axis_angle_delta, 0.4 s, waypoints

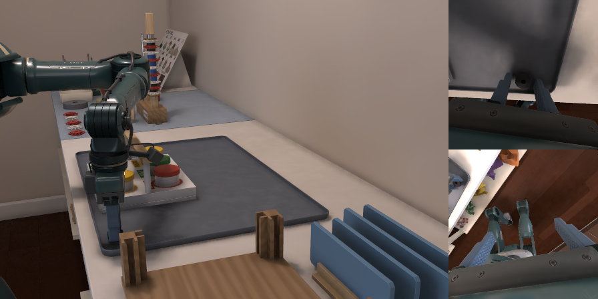R 269 -175 296, -1 0 -100, 0 -100 0, 110. L 409 84 27, -1 0 -100, 42 -91 -1, 41. Base. Camera 860 -733 448, -26 92 -29, 96 27 -2

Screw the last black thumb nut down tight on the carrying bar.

right position: 0.0 0.0 0.0
left position: 0.0 0.0 -0.6; rotation: -0.15 -0.99 -0.04 0.1
base: 0.0 0.0 0.0
